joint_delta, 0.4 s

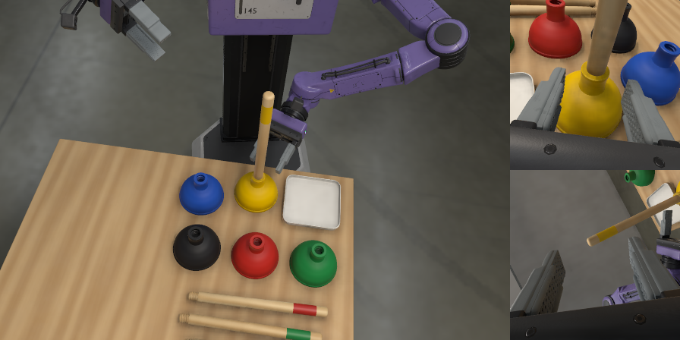R joints 143 96 73 124 104 69 64, 448 -264 413, 60 68 -42, -37 -23 -90, 66. L joints 89 31 62 122 -26 66 87, 496 -42 92, 78 -53 -34, -56 -83 0, 59. Torso joints 708. Camera 1111 -182 990, -55 10 -83, 9 99 6

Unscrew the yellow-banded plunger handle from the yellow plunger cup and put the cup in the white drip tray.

R502468504496497523656500 L475440518392523447521496
